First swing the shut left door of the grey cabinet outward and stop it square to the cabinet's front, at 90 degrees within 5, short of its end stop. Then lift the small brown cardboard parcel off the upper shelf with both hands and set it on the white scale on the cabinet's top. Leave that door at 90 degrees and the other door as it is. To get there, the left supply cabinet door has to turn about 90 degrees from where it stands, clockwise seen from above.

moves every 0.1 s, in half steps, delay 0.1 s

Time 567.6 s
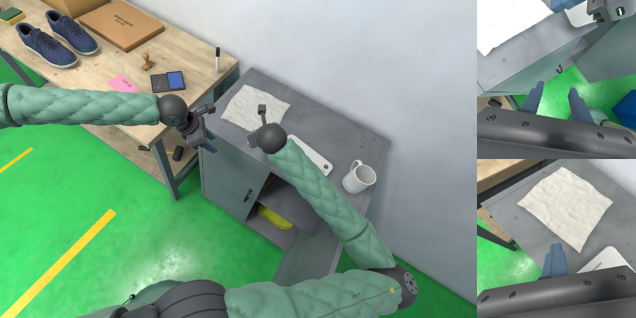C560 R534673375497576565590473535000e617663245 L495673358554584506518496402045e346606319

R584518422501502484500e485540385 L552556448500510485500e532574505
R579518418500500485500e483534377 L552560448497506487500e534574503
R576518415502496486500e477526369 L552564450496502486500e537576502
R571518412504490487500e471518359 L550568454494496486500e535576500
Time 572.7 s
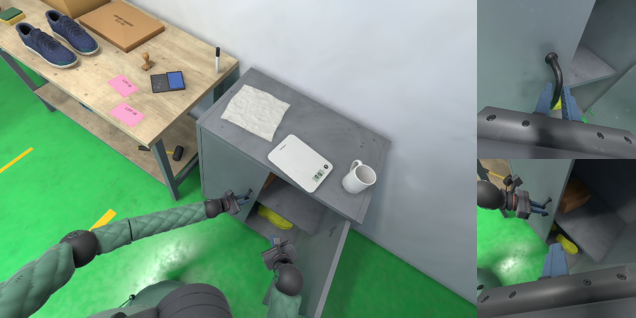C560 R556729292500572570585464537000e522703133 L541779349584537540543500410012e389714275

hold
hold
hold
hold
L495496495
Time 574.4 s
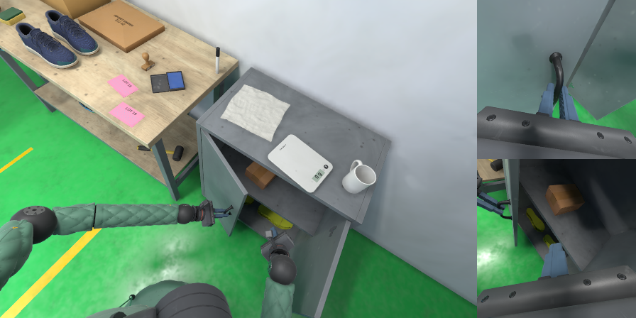C560 R559732301510569572572446543000e524708139 L513779327591540514516497401011e359698290

R505508526502496486500e500528531 L409494470508518494500
R506506529502496486500e503526532 L403494475508518494500
R504506528501498488500e503524532 L402494480506520493500
R504508528501498490500e503524534 L404494487506518493500
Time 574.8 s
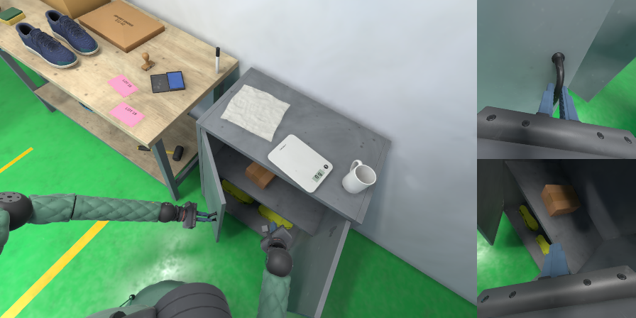C560 R560734307514567573565438544000e524713144 L493779321592540500501498400011e345685296

R504510528501498490500e503526534 L402496493505518495500
R504508530503498490500 L400496501505518495500
R503506532502500492500 L401496505504518495500
R503508532502500492500 L403496512504518495500
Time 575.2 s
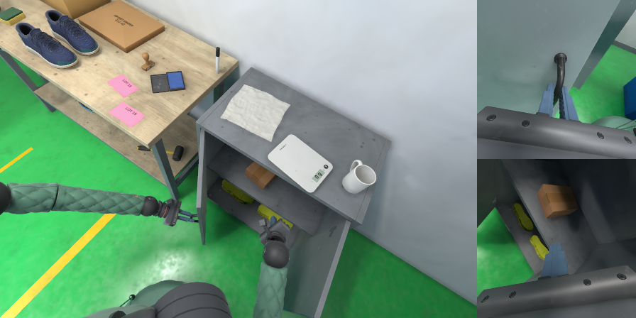C560 R561737313518565574561434544000e525717150 L473779321591539486485499401011e336673300

R503510534502500494500 L403496518503518497500
R503510534502500494500 L403496527503518497500e469478498
R503508534 L408496530502518499500e463500483
R501506534501502496500 L413496536502516499500e461516475
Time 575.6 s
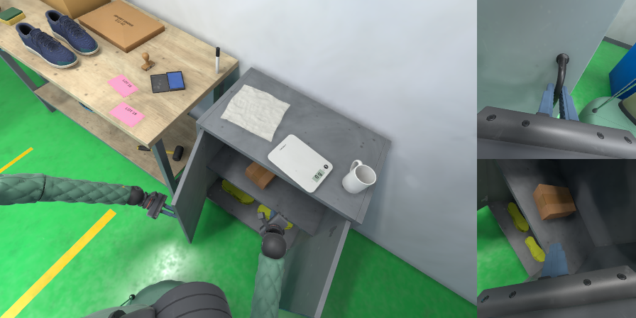C560 R562739321521564574558431544000e525722157 L454779325588538472470500405011e331664303

R501506532 L421496536501514498500e471520477
R503508528501502498500 L434496535501512498500e484520483
R502506523 L445496532501510498500e488522482
R501504519 L454496529500506500500e495516488
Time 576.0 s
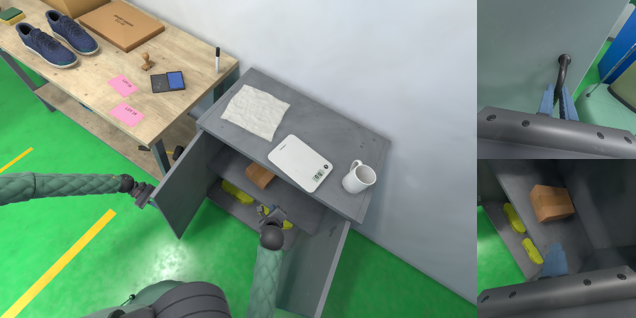C560 R563741328523564574557430543000e525726164 L439779333584537460457500410011e326666299

R500502515 L462496525500504500500e501508496
R499500510 L472496517499502502500e506502502
R500500506 L483496510501500502500
R499498502501502498500 L488496505
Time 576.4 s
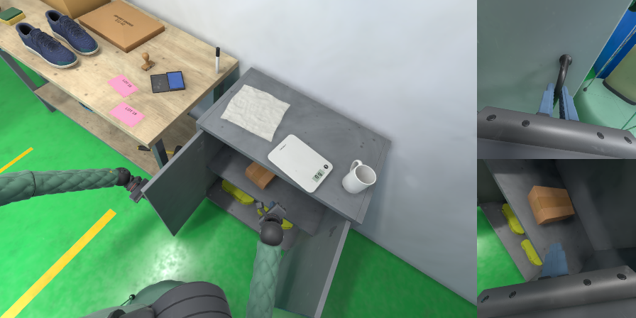C560 R563743331523564574557430543000e525728168 L432779338582537456452501412011e326668298

L494496500501498502534
hold
hold
hold
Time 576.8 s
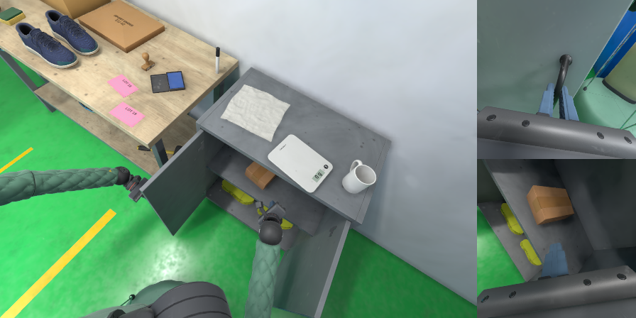C560 R563743331524563574557429542000e524729169 L431779338582537455452501412011e326668298

hold
hold
hold
R500498500
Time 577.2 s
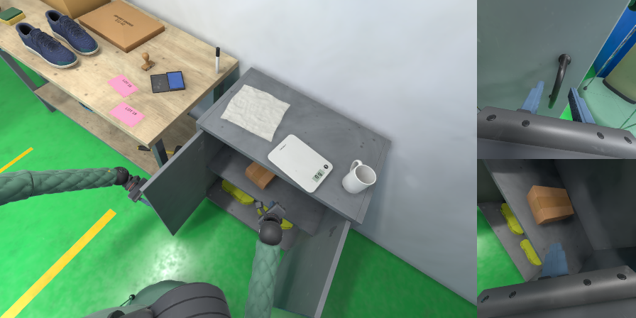C560 R563742331524563574557429542000e524729169 L431779338582537456453501412045e325667298

hold
hold
R499496498
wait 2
R501500511501498498500 L486492504500498500500
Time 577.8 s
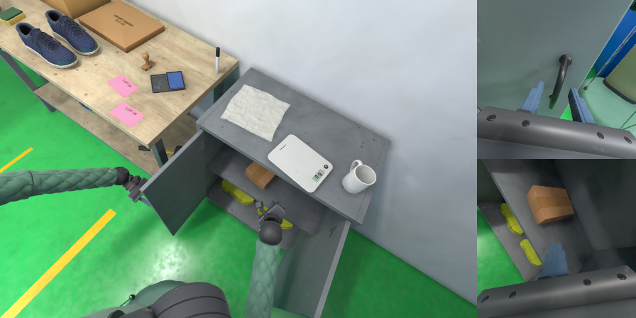C560 R563743331524563574557429542000e524729169 L431779338582538456453501412045e325667298

R503506526499496496500 L473486507499496502500
R505512547496494493500 L458480503501488504500
R507518564495492488500e529524573 L453480491500478506500
R510522582494490486500e535526589 L453484474501470511500
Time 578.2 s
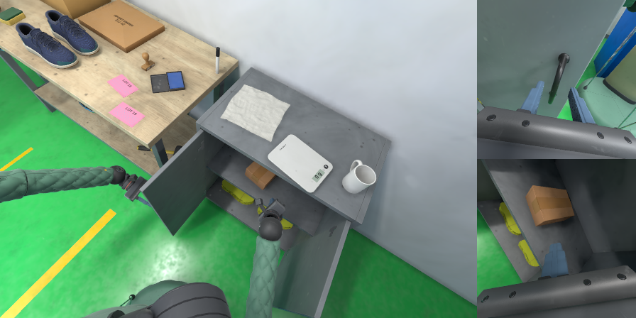C560 R564745337524564573554429544000e527730174 L427777339583539460456500410045e321665297

R512526591492488483500e541522597 L467490462501464513500
R515528596492488483500 L480494455501462513500
R513532595494490484500 L487502449501462513460
R514534597494490484500 L492504446501462513460
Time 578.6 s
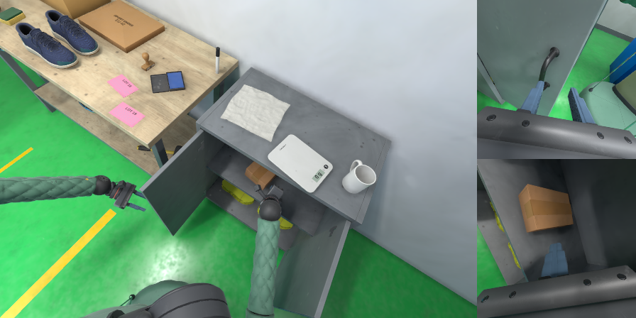C560 R566750353525565572543426551000e536734192 L420775334586545478476498403045e303659289

R513534593494490486500 L498502448501462513460
R514536591494490486500e528504599 L505504445501462513460
R515540585493492488500e519504593 L513504447501462511500
R516546577496494491500e511504584 L523506448501462511500
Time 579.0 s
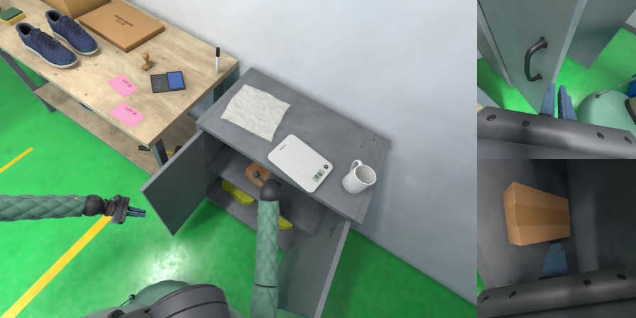C560 R570759375527565571530424558000e543735211 L419776322584554505507497400000e291660279

R517550563499496496500e503502569 L534504452500462508500
R513554541 L548504453500462506500
R511552528 L561504455501460504500
R506546516 L574504459501460502500
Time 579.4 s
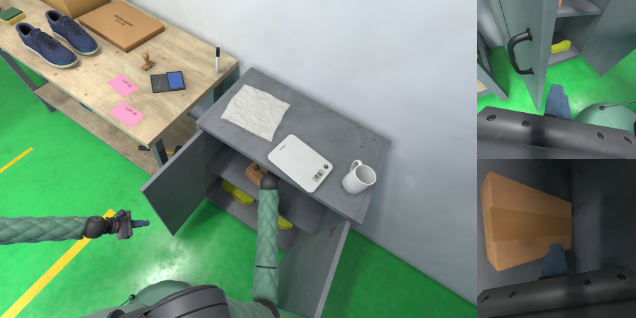C560 R573770389527565571525424561000e545736225 L426778312576560526534499406000e287671266

R504536509 L584504468500464500500
R501526504 L594504483497464495500
R498516501 L599504501495464488500e580614452
R493510494498502499500 L595504517490466483500e586600462
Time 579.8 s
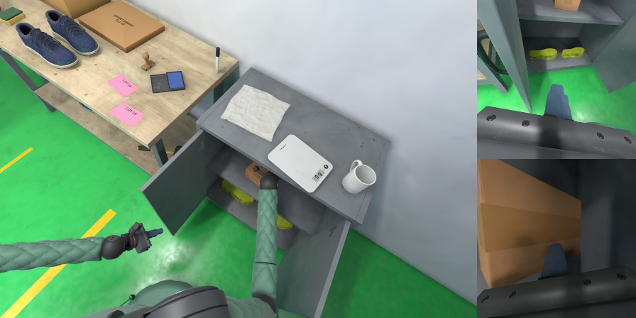C560 R575778392527565571525424560000e544736228 L440779306567561543555499416000e295696252

R487508488 L589504529487468480500e586586468
R476508483498504501500 L583504538484470477500e585578470
R467508476498506501500 L575502542484472475500e582568475
R455508469498508501500 L572500545484474475500
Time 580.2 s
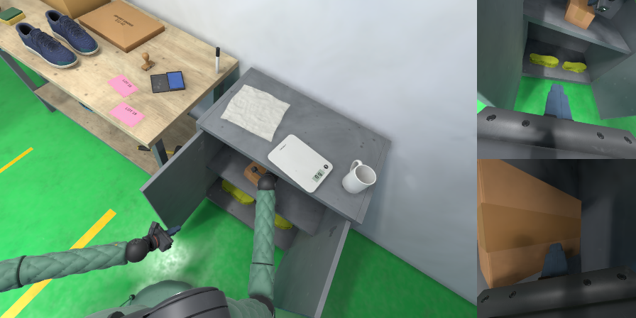C560 R572779391529565570525424560000e541737227 L461780311562556554574482435000e312714245

R448508463499510502500e427522477 L569500549484474475500
R439508460499510502500e418522475 L567500550485474473500
R435508457498512501500 L563500549483476472500
R437508457498512501500 L563500551483476472500
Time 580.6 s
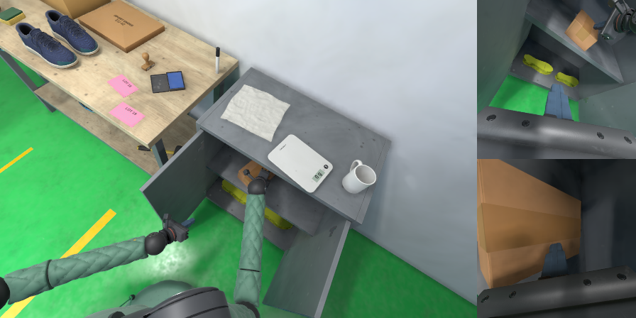C560 R562779384533564569529423558000e527742222 L476781321561552559579461453000e330726239

R439508458498512501500 L561500555483476472500e592538484
R446508462498510501500 L559502554483476472500e594532485
R455508469498508501500 L559500556483478470500e595528487
R467508476 L559500556483478470500e601524487
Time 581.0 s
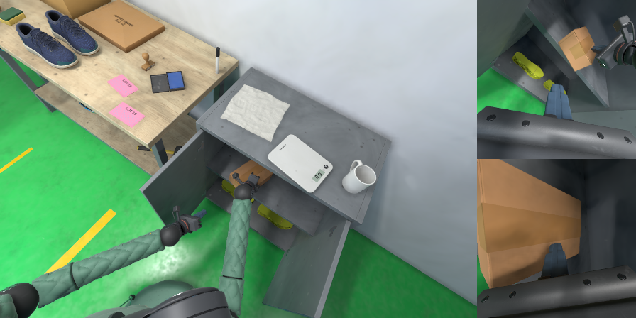C560 R550779377539564566533423555000e511745216 L489782332561548563576441472000e348734236

R480508484498504501500 L556500558483478472500e601520489
R488508490 L551498554484480475500e596514492
L545498546488482478500e585510495
L530498533492486483500e561504497
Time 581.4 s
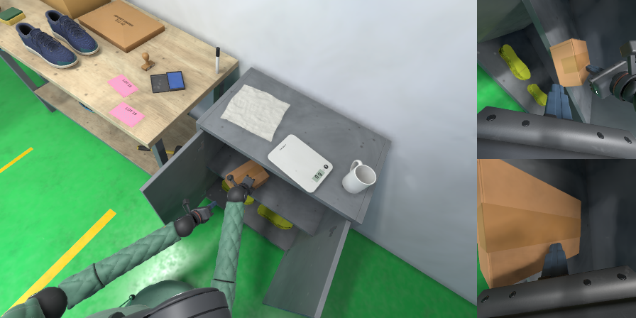C560 R545779374541564565535423554000e505745214 L501782344560544567564424492000e368738233

L523498523493492488500e546502499
L509498511e525500501
L505496504499498498500e512500503
hold
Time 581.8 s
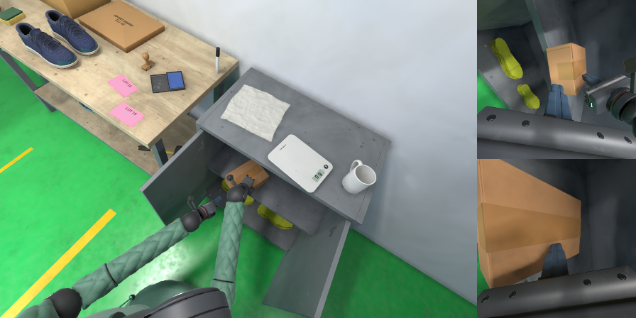C560 R545779374541564565534423554000e505745214 L506782349560542568558418500000e378739232

hold
R501494498497500503500 L499498502501500502500
R504480501496500507500 L503502505503500503500
R517462515495498517500 L507504510505500504500
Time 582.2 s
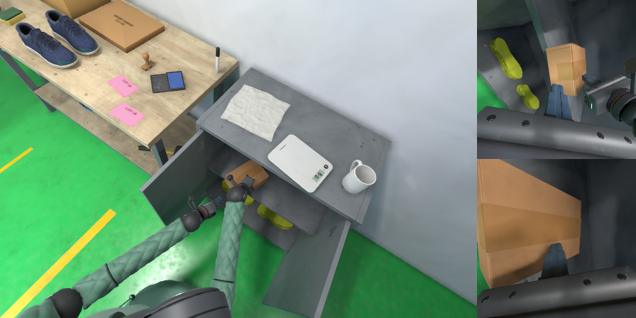C560 R545779374541564565535424554000e505745214 L506783349559542569558418500000e378739232

R530452527492496527500 L509506513507500504500
R540460536490496535500 L507504512505500504500
R542476541489496538500e569490573 L506506508503500503500
R545486546488496542500e566486583 L502504507503500503500
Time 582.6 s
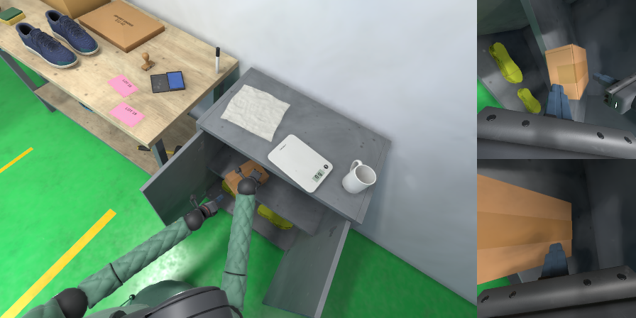C560 R551772379528574561546434559000e517744221 L508784352558541570560420497000e382739232

R545492546486496544500e561482584 L502502507e509494511
R545494546486494544500e558480587 L500500506504498501500e503492518
R544498544487494544500 L503500505
R542500541488496542500 L503500503502500501500
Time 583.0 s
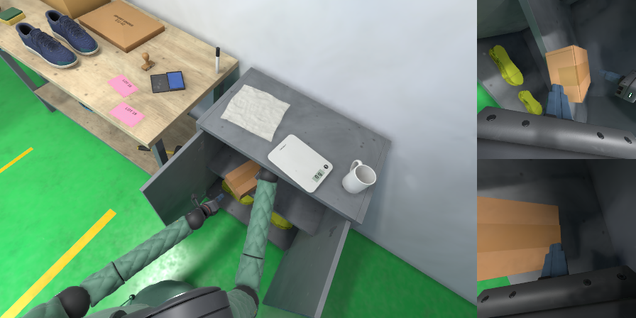C560 R560771389501584555561456566000e530741237 L509786354557541571561421496000e384738234

R540500541488496542500 L503498505501500502500e502492521
R533504538489496540500 L501498504e499490525
R529508535489496538500 L500500506502500501500e500492523
R523512529490496537500 Le504494514
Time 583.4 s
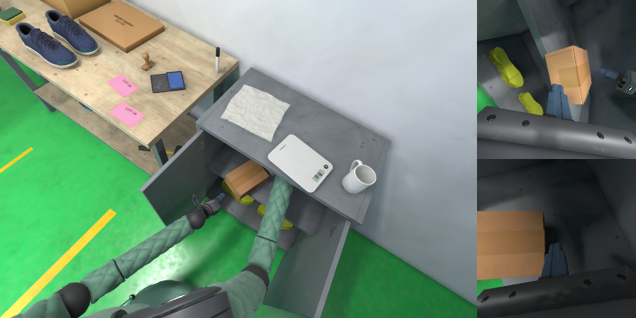C560 R568772396477585548568479570000e538736254 L509786355556541572562422495000e384737237

R519516522491496533500 L499498504
R508522515492498529500 L499496504
R501526511493498525500 L499498504e503492519
R491532504493498523500 L501498504
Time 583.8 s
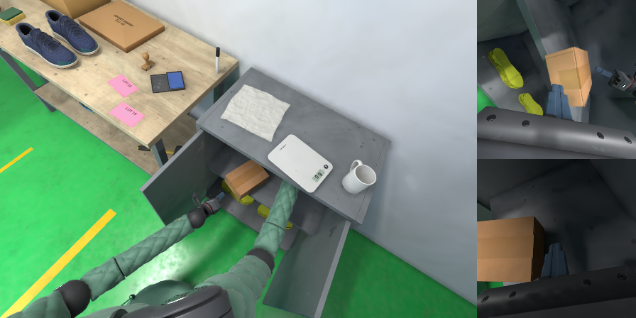C560 R573775402455579541569501573000e542731267 L509787356557540572562422495000e384736238

R484532499494498521500 L500498506
R472530490493498517500 L504498507
R462522481497498512500 L506498510e507490525
R458512473 L506498508e506488531
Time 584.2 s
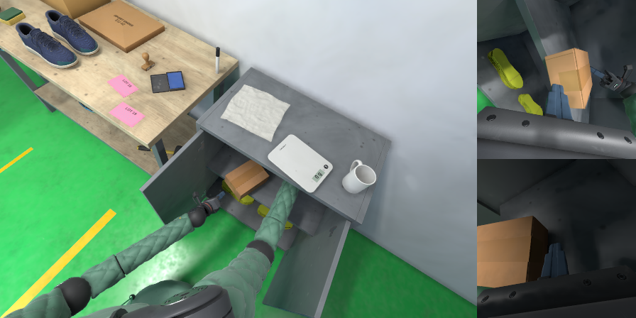C560 R570783403440571537566517573000e541729273 L510787358557540572562422495000e384736240

R458506472 L505498505e504488528
R465498476 L505496505
R469498477 L505496504
R474498480 L504498501
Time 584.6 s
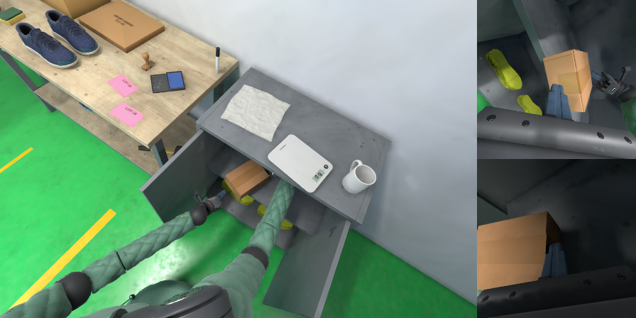C560 R561786398439570536565519573000e537733267 L511787360557540572562422495000e384734244

R478498483 L502498501e505490518
R483498487 L502496501
R489498488 L502496501
R489496488e491504504 L505496504
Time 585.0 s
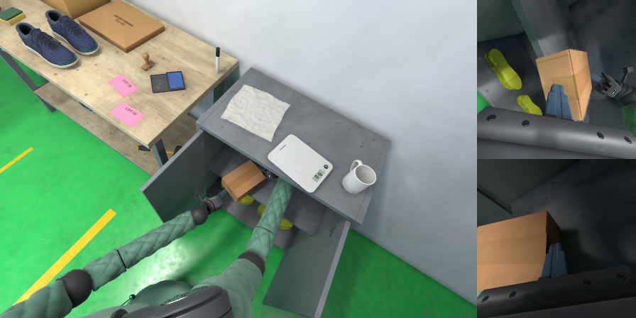C560 R557786395439570536565519573000e534735263 L512787361557540572562422495000e384733246

R489496488 L509496507e512488524
R488496490 L510494507e510486530
R490496491 L507494506e509486526
R490492493 L507490504e513492514
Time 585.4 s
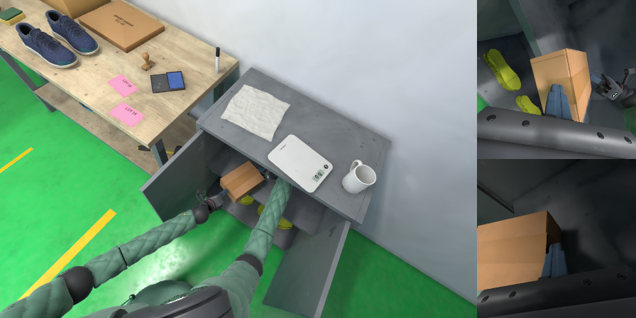C560 R555786393439570536565519573000e532736261 L513787362556540572562422495000e385732249

R493484496 L505484504e512496508
R495474496 L506474502
R495466496 L506464502502500501500
R495460496 L506456502
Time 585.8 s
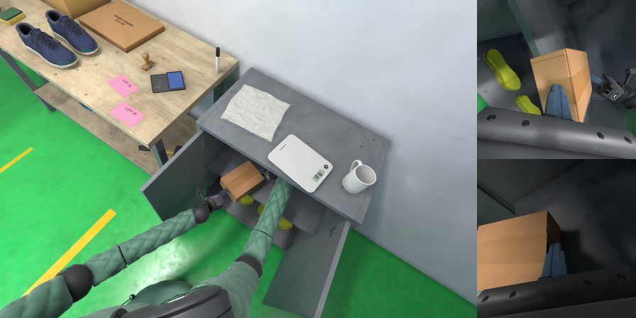C560 R555784393439571537566518573000e531737260 L513786362556541572563422495000e384731250

R495458496 L505456504
R495464496 L505462504
R495474496 L506472502
R493486496 L504482501
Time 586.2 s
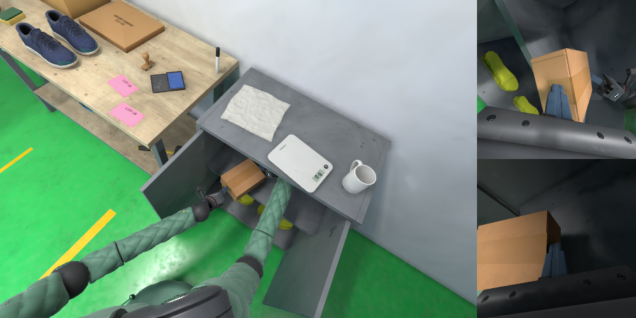C560 R555777393440571537566518573000e532737259 L514779362556541572563422495000e381730252

hold
hold
hold
Re513494506
Re539488494
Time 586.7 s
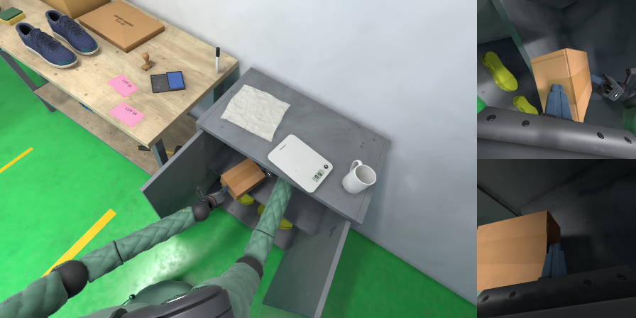C560 R555776393439571537566518573000e532737259 L514777362556541572563423495000e380730253

Re560482486
R497496495e571478485
Re570476487
Re572472489
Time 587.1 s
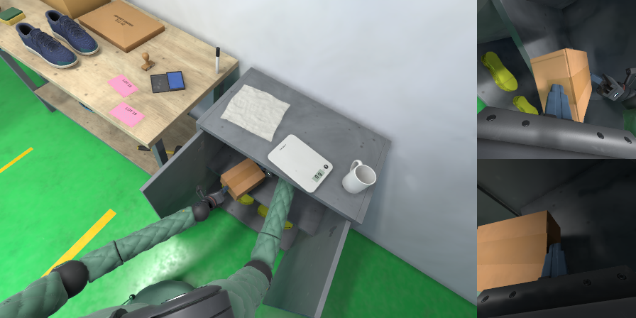C560 R555776393439571537566518573000e542734255 L514777362556541572563422495000e380730252

Re569468490
R495494495e569466492
R493494488499500502500e549476489 L501492496501502498500
R488494476498502501500 L497492489501504498500
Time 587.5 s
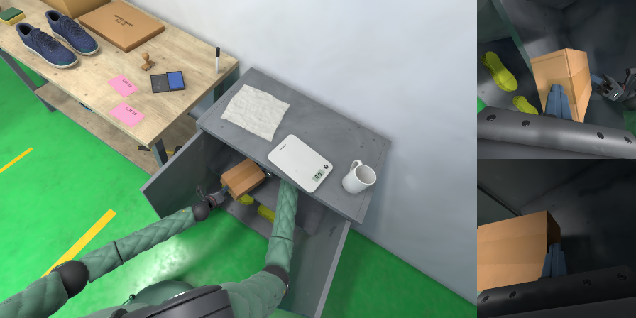C560 R555776393439571537566518573000e556728251 L514777362556541572563422495000e380730253

R482492460499506502500 L489490480502508499500
R480492446499508502500 L484488468502510499500e463492512
R476490429499510502500 L477488456502512499500
R473488413499514502500 L472486444501516498500
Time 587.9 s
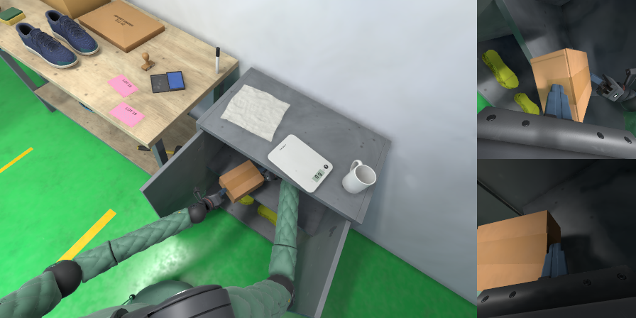C560 R553775387441571539569518570000e558729241 L511777357559541570562422492000e373729253

R471486398499516502500 L469482435500520500500
R468482387499518504500 L464478428502522501500e412474523
R469478383499520504500e454512375 L465476424502524499500
R468476377497522503500e445508370 L466474422501526498500
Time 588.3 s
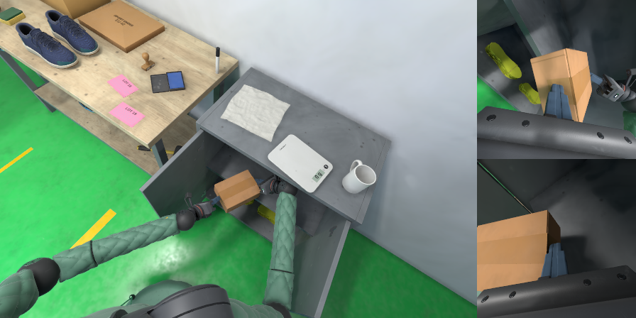C560 R549772368447571547577518561000e553732218 L503774344567541562561423485000e355726255

R472470380498522501500e444498374 L471466425501526498500
R474466380499522502500e442492374 L476462425502526499500
R475460383499522502500e439486377 L479458426502526499500
R477456381499522504500e434480380 L483452427501526498500
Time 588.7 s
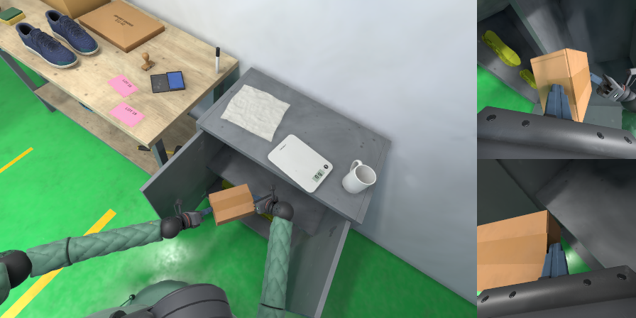C560 R544767344456571555587518547000e541732191 L495769328577541550558422475000e337718259

R484448387501522504500e434474388 L492444431501526498500
R487442390501522504500e433468392 L498438435501526498500
R493430394499522502500e435464399 L505430437501526498500
R499422400499520502500e441460408 L512422441501526498500
